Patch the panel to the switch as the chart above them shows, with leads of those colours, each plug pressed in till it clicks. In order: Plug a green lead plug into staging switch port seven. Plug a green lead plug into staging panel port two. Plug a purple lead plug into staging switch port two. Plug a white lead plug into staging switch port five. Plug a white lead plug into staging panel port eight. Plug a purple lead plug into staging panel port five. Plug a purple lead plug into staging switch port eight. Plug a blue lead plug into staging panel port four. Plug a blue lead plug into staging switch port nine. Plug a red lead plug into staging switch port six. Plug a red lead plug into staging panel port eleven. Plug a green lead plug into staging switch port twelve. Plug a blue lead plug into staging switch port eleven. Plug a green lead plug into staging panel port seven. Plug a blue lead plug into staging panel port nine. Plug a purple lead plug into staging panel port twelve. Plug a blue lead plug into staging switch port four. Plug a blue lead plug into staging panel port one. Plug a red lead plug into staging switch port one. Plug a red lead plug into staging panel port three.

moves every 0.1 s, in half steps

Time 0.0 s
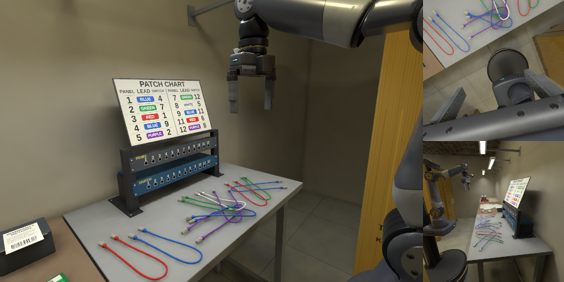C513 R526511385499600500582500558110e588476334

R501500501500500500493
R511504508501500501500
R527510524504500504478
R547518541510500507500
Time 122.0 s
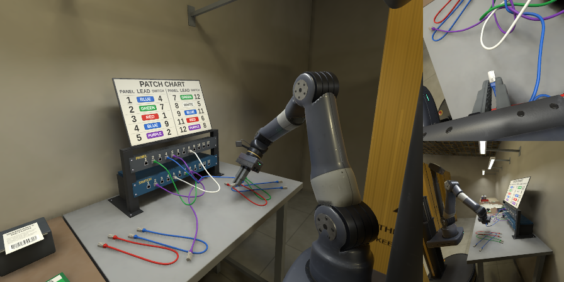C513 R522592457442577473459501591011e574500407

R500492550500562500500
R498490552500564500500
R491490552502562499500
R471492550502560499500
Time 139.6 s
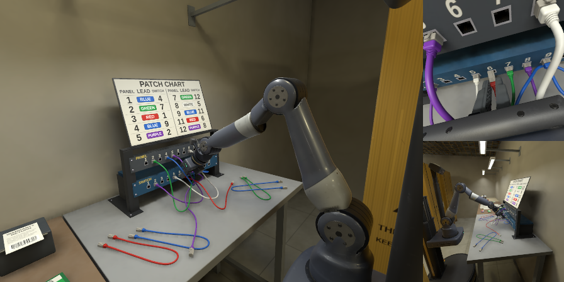C513 R465589476444570545563501577011e551503402

R503506508
R504500509
R500498507498504497500
R496498505496508493500
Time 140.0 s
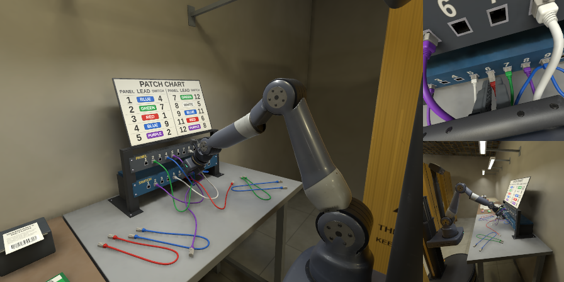C513 R465589477445571545564501577011e551504403

R493496504493512490500
R491496504492514491500
R493496504
hold
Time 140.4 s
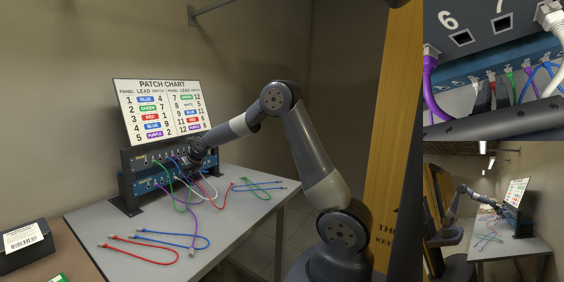C513 R464589477453576545569500572011e548505403

hold
hold
R496498505
R493498507
R487498513
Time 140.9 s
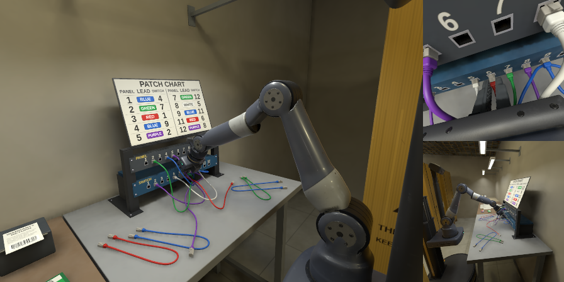C513 R464589477453576545569501572011e548505403

R482498517
R480498520
R480498520
hold
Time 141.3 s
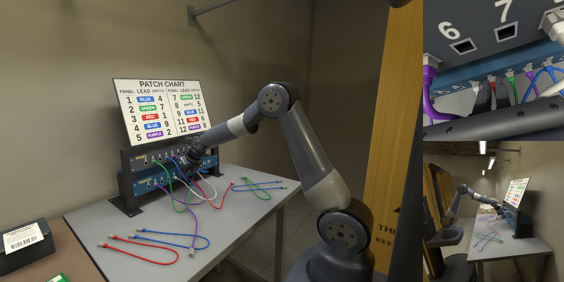C513 R463589479453576545569500572011e547506404

hold
R491496508
R498496504
hold
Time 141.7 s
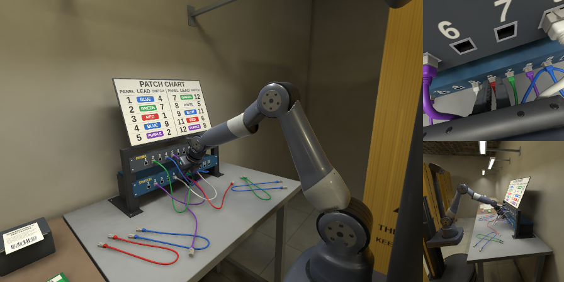C513 R463589479453576545570500572011e547506404

R498496504
hold
hold
R498496504500500500510
R498496504500500500509
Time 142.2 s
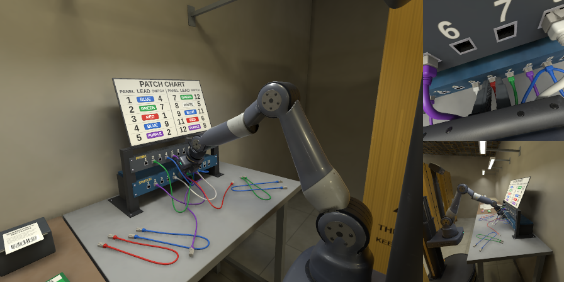C513 R463589479453576545569500572016e547506404

hold
hold
R505488497
R515472486
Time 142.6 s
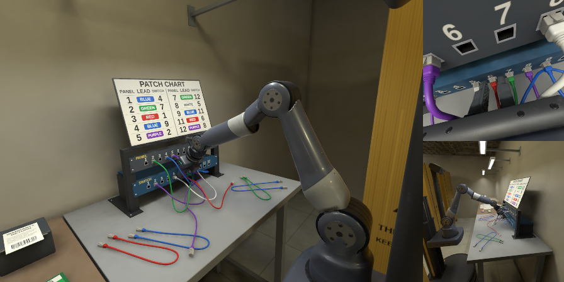C513 R463587478452575546569500572020e548505404

R527452475
R536438467
R537426466
R534422468
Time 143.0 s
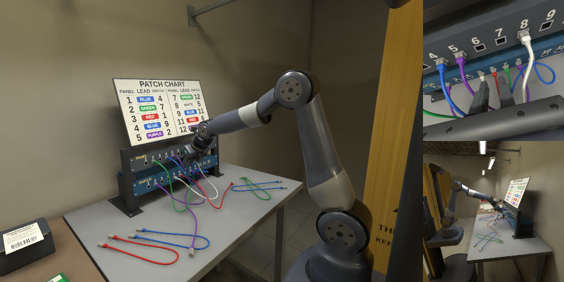C513 R471573471453575545570501572020e557499396

R527420482499504498500
R519422504499512498500
R532438527498526497500
R561464541494544494500
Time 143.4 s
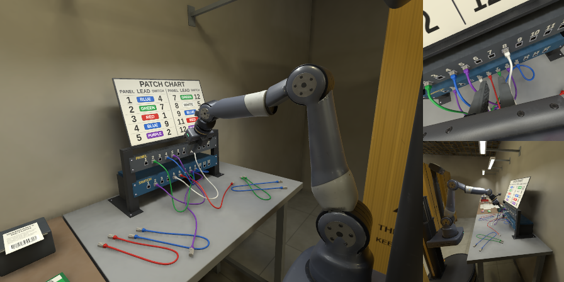C513 R478559473461577550579500561020e563497391

R581484550492558496503
R586490551492562496500
R590496549491562497500
R591502548491564497500
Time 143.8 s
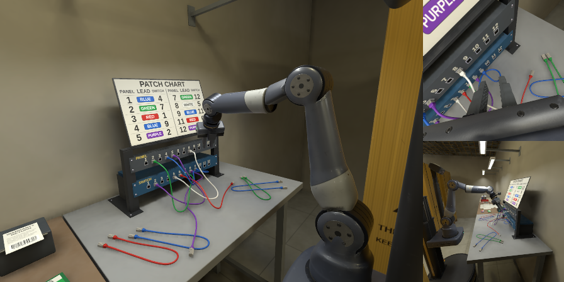C513 R497557484489582556598501519023e563497393

R587520546491562497500
R586540544490560499500
R579562539491556501500
R566578531493546500500
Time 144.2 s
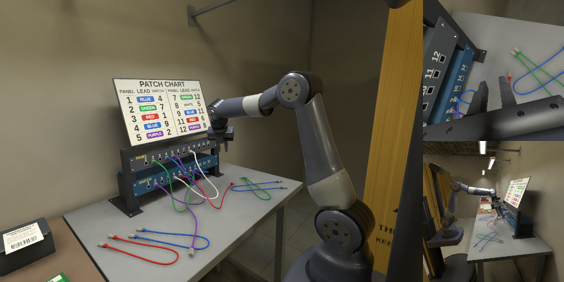C513 R514568493512586550597500476023e560500400

R555590526496540501500
R548594521497534502500
R540592517496528501500
R532582512496522501500
